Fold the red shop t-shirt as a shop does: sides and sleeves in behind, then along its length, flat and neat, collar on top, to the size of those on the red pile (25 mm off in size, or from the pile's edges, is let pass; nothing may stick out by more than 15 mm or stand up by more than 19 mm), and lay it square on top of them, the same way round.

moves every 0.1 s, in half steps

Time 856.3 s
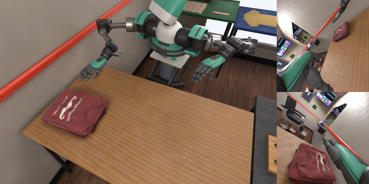C548 R438685450474591467443458429022t557603575i526632606m504647608r483642600l460623586e438659565 L585659417479592467592530526096t515512623i521394624m504394625r487393622l472396602e673659487

Rt507494503i497449500m500450508r504448512l506462513
Rt506495502i499469494m500457497r503451501l507456503
Rr501468492l505467494
Ri500496498m500490497l502484494
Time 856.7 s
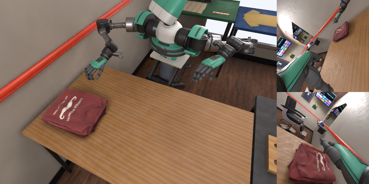C548 R438685450474591467443459429000t564597578i523583606m504590614r486583609l468575594e438659565 L585659417479592467592530526096t515512623i521394624m504394625r487393622l472396602e673659487

Rt500499502m500495497r500495497l501494497
hold
Rl500499499
Re502520496
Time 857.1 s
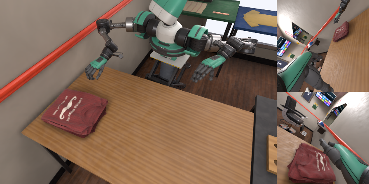C548 R438685450474591467443458429000t564596580i523581605m504585611r486578606l469569591e438659565 L585659417479592467592530526096t515512623i521394624m504394625r487393622l472396602e673659487

Re503538493
Re504548492
R500502500e506550491
Re508548490
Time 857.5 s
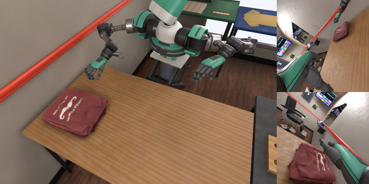C548 R438685450474591467443459429000t564596580i523581605m504585611r486578606l468569591e439668564 L585659417479592467592530526096t515512623i521394624m504394625r487393622l472396602e673659487

Re509550489
R501500502500502500500e513554487
R500500500e516554485
Re519556485
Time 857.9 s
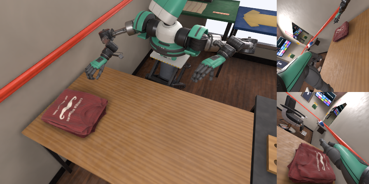C548 R438684450474591467443458429000t564596580i523581605m504585611r486578606l468569591e441679561 L585659417479592467592530526096t515512623i521394624m504394625r487393622l472396602e673659487

R496504505e518550491
R487508516500498500500e510528515
R479510526498496501500
R472512533499494503500
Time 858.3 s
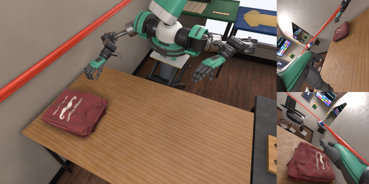C548 R435686453474591467444458428000t564596580i523581605m504585611r486578606l468569591e443685564 L585659417479592467592530526096t515512623i521394624m504394625r487393622l472396602e673659487

R470516534499494503500
R467520536498494501500
R465522538497492502500
R464526540497492502500
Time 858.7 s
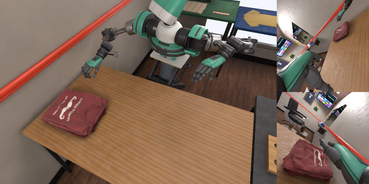C548 R429690460475590464449456426000t564596580i523581605m504585611r486578606l468569591e443682577 L585659417479592467592530526096t515512623i521394624m504394625r487393622l472396602e673659487

R464528540497492502500
R463530539497492502500
R462534537495492503500
R462538537495490503500
